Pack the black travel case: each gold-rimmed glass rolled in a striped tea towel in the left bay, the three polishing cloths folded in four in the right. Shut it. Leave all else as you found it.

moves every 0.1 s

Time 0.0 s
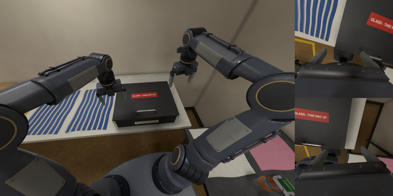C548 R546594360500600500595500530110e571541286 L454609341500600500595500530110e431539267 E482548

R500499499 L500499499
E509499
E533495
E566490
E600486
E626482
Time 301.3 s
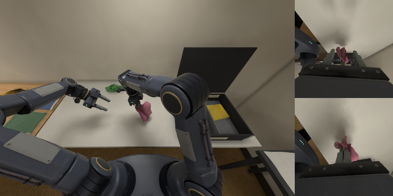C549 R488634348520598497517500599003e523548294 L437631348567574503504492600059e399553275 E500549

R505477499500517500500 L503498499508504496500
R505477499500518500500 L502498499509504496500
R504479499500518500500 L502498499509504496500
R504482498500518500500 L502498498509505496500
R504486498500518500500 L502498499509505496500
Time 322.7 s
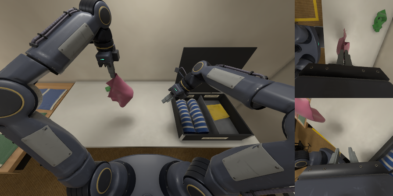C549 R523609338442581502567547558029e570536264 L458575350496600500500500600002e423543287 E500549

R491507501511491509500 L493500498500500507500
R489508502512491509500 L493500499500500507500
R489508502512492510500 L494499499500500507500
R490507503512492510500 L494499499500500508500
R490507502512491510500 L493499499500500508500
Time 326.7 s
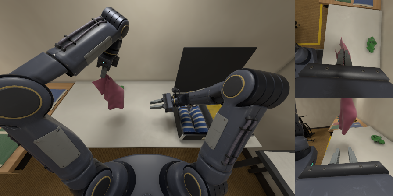C549 R504623343403526500500500600026e564545296 L446575350453588500500500600002e434539284 E500549

hold
R499499499 L500499499500504500500
R499498499 L500500499500509500500
R499496499 L501501499500514500500
R498495499500500499500 L501502499500517500500
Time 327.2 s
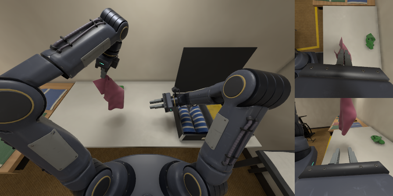C549 R504623343403526500500500600026e564545295 L446575350453588507515500599002e433539282 E500549

R498494500 L502502499500519500500
R497492500500500499500 L502501499500520500500
R497491500500500499500 L502501499500519500500
R497491501500500499500 L502502498500519499500
R497491501500500499500 L502502498500519499500
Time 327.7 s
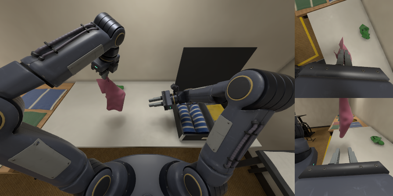C549 R502619343404528500500500600026e564543292 L447577350458588521545500589002e428538274 E500549

R497491500500500499500 L502501499500519500500
R497491500500500499500 L503501499500519500500
R497491501500500499500 L503501499500520500500
R497491501500500499500 L502502499500520500500
R498491500500500499500 L502502499500519500500
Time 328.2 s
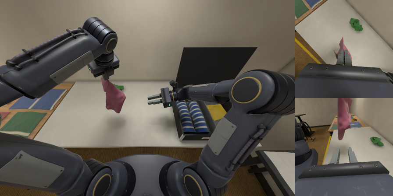C549 R501615344405530500500500600026e564542289 L449578351468588534574500567002e424537266 E500549

R497491500501500499500 L502502499500519500500
R497492500500500499500 L502501499500519500500
R497492500500500499500 L502501499500519499500
R498491501500500499500 L502501499500519499500
R497490500500500498500 L502502499501519500500
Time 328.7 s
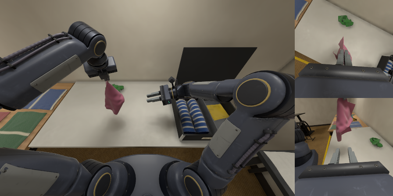C549 R499610345405532500500500600026e564541286 L450579351484588544594500534002e421538258 E500549

R497491500 L503502499501520500500
R497491501 L503501498500519500500
R497491501501500499500 L503501498500519500500
R497491500 L502502498500519500500
R497491500500500499500 L502502498500520500500
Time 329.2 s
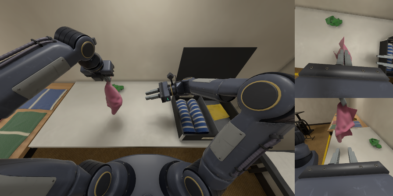C549 R497605346406534500500500600026e564539284 L451580350500588547600500500002e420538252 E500549

R498491500 L503501499500520500500
R498491500500500499500 L502502500500519500500
R497491500500500499500 L502502500500519500500
R497491501500500499500 L502501499500520500500
R497491501500500499500 L503501499500520500500
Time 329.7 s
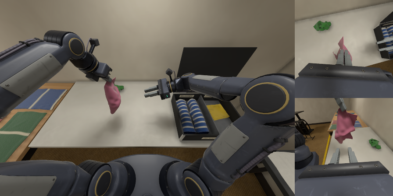C549 R496601347407536500500500600026e564539282 L452582351517588544593500464002e419538250 E500549

R498491500500500498500 L503502499500519500500
R498491500 L503502498500519500500
R497491500 L502502498500519500500
R497491500500500499500 L502501499501520500500
R497491501 L502501499501520500500
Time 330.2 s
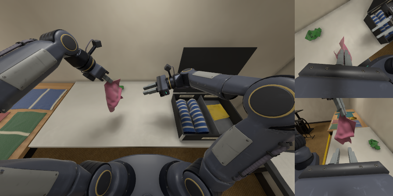C549 R494596347408538500500500600026e564538280 L453583351531588535575500434002e420538253 E500549

R498491501501500499500 L502502498500519500500
R497491500501500499500 L503502499500519500500
R497491500500500499500 L503502499500519500500
R497491500500500499500 L503502499500520500500
R498491501500500499500 L503502499500520500500
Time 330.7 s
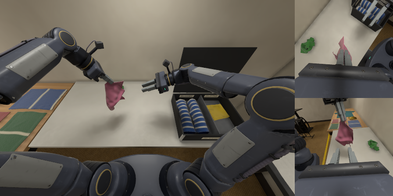C549 R493592348408540500500500600026e564538278 L455584351542588522547500412002e421538259 E500549

R498491500500500499500 L503501499500519500500
R498491500500500499500 L503501498500519500500
R498492500500500499500 L502502498500520501500
R498493500500500499500 L502502499500519500500
R498494500 L502502499500519500500
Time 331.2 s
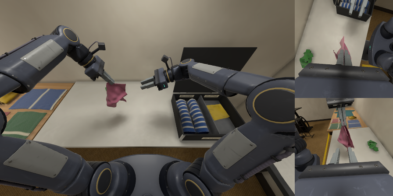C549 R492588349409542500500500600026e564537277 L456586350547588506514499401002e421538268 E500549

R499496500 L502501499500515500500
R500498499 L501500498500511500500
L501500498500506500500
hold
R500499499
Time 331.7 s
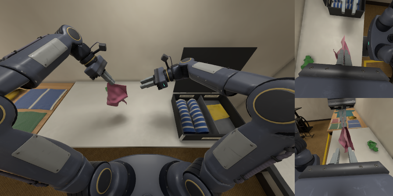C549 R491587349409542500500500600026e564537277 L456586350547588499500499400002e422539272 E500549

L500499499
hold
hold
hold
hold
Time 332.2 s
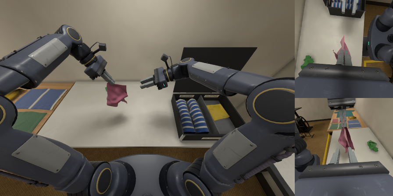C549 R491587349409542500500500600026e564537277 L456586350547588499500499400002e422539272 E500549

hold
hold
hold
R495500500e493499501
R488500501
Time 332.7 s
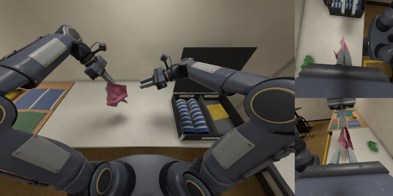C549 R490588349409542500500500600026e563537277 L456586350547588500500499400002e421539272 E500549

R478500502
R473501504500500500497
R472503503
R475504502
R478504501
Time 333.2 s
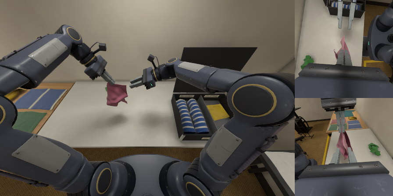C549 R476589351409542500500500600023e556538282 L456586350547588500500499400002e422539272 E500549

R482506500500500500497
R483507499
R484507498
R488505499
R492504498
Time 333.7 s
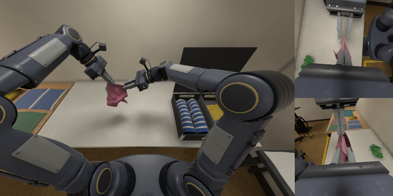C549 R469593352409542499500501600021e552539285 L456586350547588500500499400002e422539272 E500549

R496501499
hold
hold
R501500499501500500479
hold
hold
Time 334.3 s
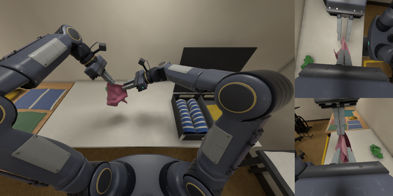C549 R467593352409542500500500600021e552539286 L456586350547588500500499400002e422539272 E500549

hold
hold
hold
hold
hold
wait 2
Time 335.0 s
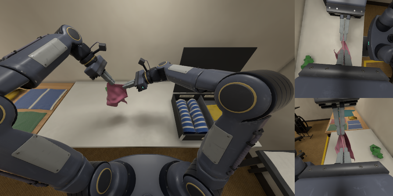C549 R467593352409542500500500600002e552539286 L456586350547588500500499400002e422539272 E500549

hold
hold
hold
hold
R503499500497502499500
R506500501494503499500
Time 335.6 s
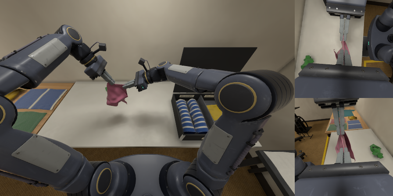C549 R467593352409542500500500600002e552539286 L456586350547588500500499400002e422539272 E500549

R509501502491505499500
R512502504488506498500
R514502505487507497500
R516503507487508497500
R517503507486508497500
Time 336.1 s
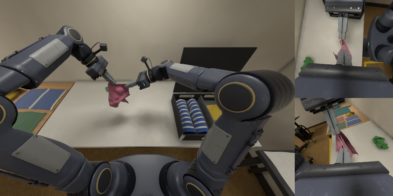C549 R471594353411545499509519598002e552539286 L458586350549587500500500400002e422539272 E500549

R519504508486509497500
R519504507486510497500e498499498
R519504507485511496500
R519504506485512495500
R521504507486512495500
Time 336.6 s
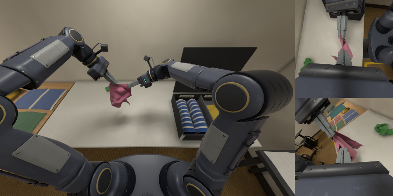C549 R474594354412547498523546586002e550539285 L459587351550587500499500400002e422539273 E500549

R522504508486512495500
R523504508486513495500
R523505508486513495500
R513499501486510498500
R508500500485509498500
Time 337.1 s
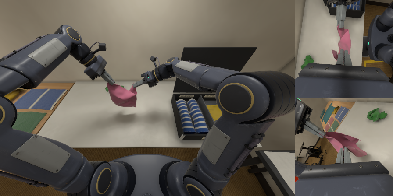C549 R481596356415552502541564565002e551538284 L456586350547588500500500400002e422539272 E500549

R506500500485508498500
R506501499486508498500
R507500499487509498500
R508500499486509498500
R507500500486508498500
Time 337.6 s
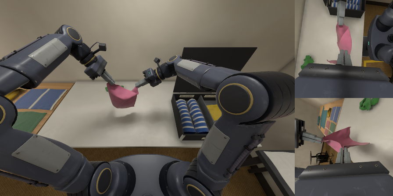C549 R484596356417556501551575542002e551538283 L456586350547588500500499400002e422539272 E500549

R506500500489506498500
R504500499492505499500
hold
R501499499499501500500
R501499499
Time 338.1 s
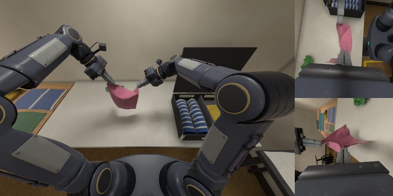C549 R486596356418557500555579526002e550538283 L456586350547588500500499400002e422539272 E500549

hold
hold
hold
hold
hold
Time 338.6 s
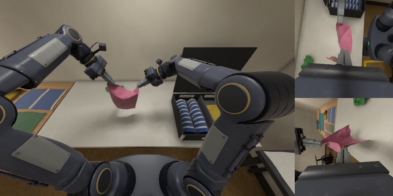C549 R486596356418557500555579526002e550538283 L456586350547588500500499400002e422539272 E500549

hold
hold
hold
hold
hold
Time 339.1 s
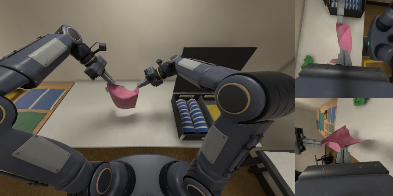C549 R486596356418557500555579526002e550538283 L456586350547588500500499400002e422539272 E500549

hold
hold
hold
hold
hold
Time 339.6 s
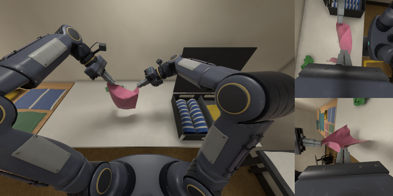C549 R486596356418557500555579526002e550538283 L456586350547588500500499400002e422539272 E500549

hold
hold
hold
hold
hold
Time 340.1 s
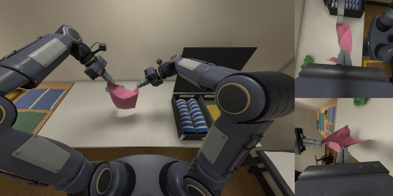C549 R486596356418557500555579526002e550538283 L456586350547588500500499400002e422539272 E500549

hold
hold
hold
hold
hold
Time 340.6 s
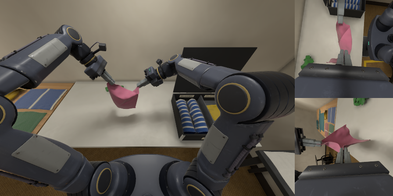C549 R486596356418557500555579526002e550538283 L456586350547588500500499400002e422539272 E500549

hold
hold
hold
hold
hold
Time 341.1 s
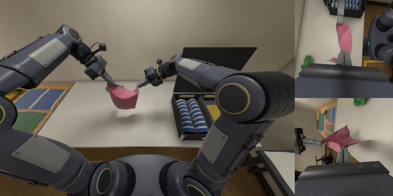C549 R486596356418557500555579526002e550538283 L456586350547588500500499400002e422539272 E500549

hold
hold
hold
hold
R502500500497502499500 L500500500
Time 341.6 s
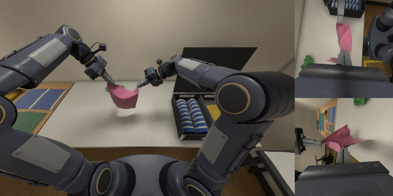C549 R486596356418557500555579526002e550538283 L456586350547588500500499400002e422539272 E500549

R503500502494505498500 L500501502
R505500503491508498500 L500502504501500499500
R506501504488511497500e493500500 L500503505
R507501505487512496500e491500500 L499504506500500498500
R506501505487512496500 L499504508500500498500
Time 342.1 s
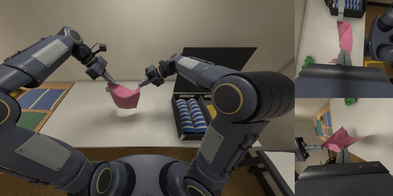C549 R489597359421561502562579503002e548538283 L456588353549587500500500400002e421540275 E500549

R507501505486512497500 L499505509500500498500
R507501504486512497500 L499505509500500498500
R507501504487511496500 L499505509500500498500
R507501504487511496500 L499504509500500498500
R507501505487512496500 L499504508501500498500
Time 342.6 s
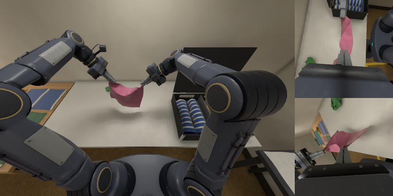C549 R492598361425567502564572474002e545539285 L455590358552586500500500400002e421542280 E500549

R507501505487512497500 L499505508501500498500
R507501504487512497500 L499505509500500497500
R508501504486512496500 L499505509
R507501505487512496500 L499505509500500498500
R507501505487512496500 L499504509501500498500
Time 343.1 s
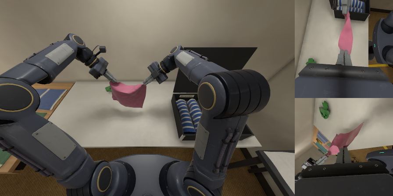C549 R496599365431572501558556441002e542540287 L454593364556583500500500400002e421544285 E500549

R507501506488513496500 L500505509500500498500
R506501507489513496500e489504506 L500505508500500498500
R507501508490514496500e489504505 L499505508500500498500
R506501508490514496500e490505505 L499504508501500498500
R507501507490514496500 L499504509500500498500
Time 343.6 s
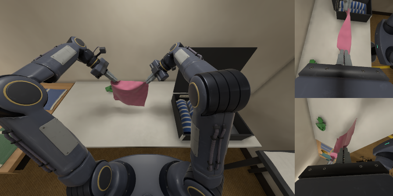C549 R499599369437578502543537418002e537542290 L453596369559581500500500400002e420546290 E500549

R507501507490514496500 L499504509500500498500
R507501508490514496500 L499505509500500498500
R507501508490515496500 L499505509500500498500
R507501507490514496500 L499505508500500498500
R508501507489514495500 L499505508500500498500
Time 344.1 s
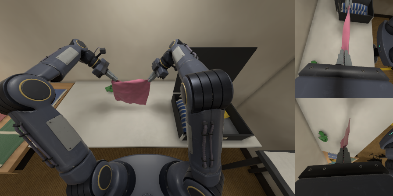C549 R502600373444582502522518404002e533545294 L452599374562579500500500400002e420550296 E500549

R507502508490514495500 L500504507501500498500
R507501507490514496500 L500503506501500498500
R506500505492512497500 L499502504500500499500
R505500504494508498500 L499501502
R504500502497504498500
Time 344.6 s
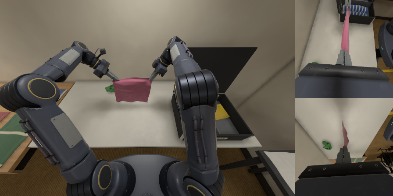C549 R505601377449586501502502400002e531548298 L452601377564576500500500400002e419552299 E500549

hold
R503499498 L499499499
hold
hold
hold
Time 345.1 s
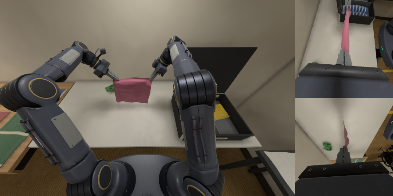C549 R505601377450587500500500400002e530549299 L452601378565576500500500400002e419552299 E500549

hold
hold
hold
hold
hold
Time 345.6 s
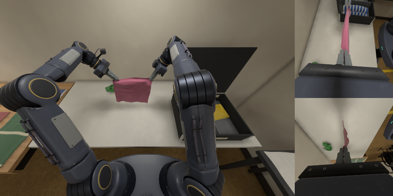C549 R505601377450587500500500400002e530549299 L452601378565576500500500400002e419552299 E500549

hold
hold
hold
R503505497 L499505496
R503511495 L499511494
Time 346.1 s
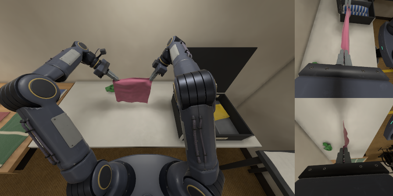C549 R505601377450587500500500400002e530548299 L452601378565576500500500400002e419552299 E500549

R503518492 L498518491
R503522489e495498495 L498522489
R503522485e495497492 L498522486
R503519482e497495489 L498519482
R504515480e500492487 L498515479
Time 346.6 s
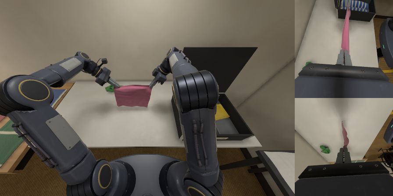C549 R505613371450586500500500400002e529546294 L453612371565576500500500400002e417550294 E500549

R504513478e501492486 L498513477
R503513477e501492485 L498514477
R503515476e501493486 L498515476
R503515476 L498516476
R503517476 L498517476
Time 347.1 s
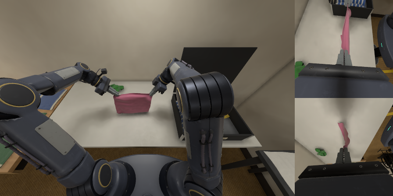C549 R505621360450586500500500400002e529542286 L452621360565576500500500400002e416547287 E500549

R503517476 L498517476
R503518476 L498518476
R503517476 L498518476
R503517477 L498518476
R503518477 L498517476
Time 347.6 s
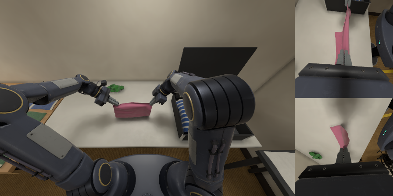C549 R505630348450586500500500400002e531539281 L452630348565576500500500400002e415545281 E500549

R503518476e501497492 L498518476
R503517476e500497492 L499518477
R503517477 L498517477
R503514481 L498514481
R503510486 L499510486
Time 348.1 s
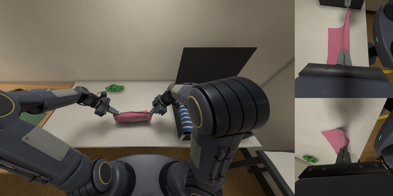C549 R505639337450587500500500400002e532538277 L452639337565576500500500400002e414544277 E500549

R503505491 L499505492
L498501496
hold
hold
hold
R502500499
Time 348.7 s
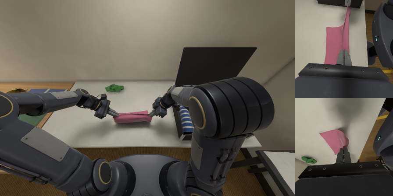C549 R505641335450587500500500400002e533538277 L452641335565576500500500400002e414544277 E500549

R500502500500499500500 L495501498500499501500
R497503501500497500500 L492503496500498501500
R492506502500496500500 L488505495500496501500
R489508504500495499500 L485507494500495501500
R490509506500495499500 L485509496499495501500
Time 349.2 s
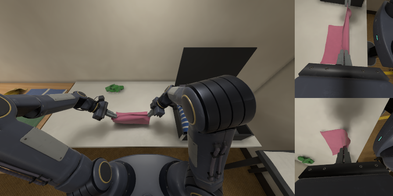C549 R501643337450586497505499400002e529540280 L448643334565576503505500400002e413544276 E500549

R492510508498496499500 L487510499498496501500
R497512511496497500500 L491512506496498501500
R500514514494499499500 L494514512494499501500
R502515516493500499500 L496515515493500501500
R502514515492500499500 L496514514492500501500
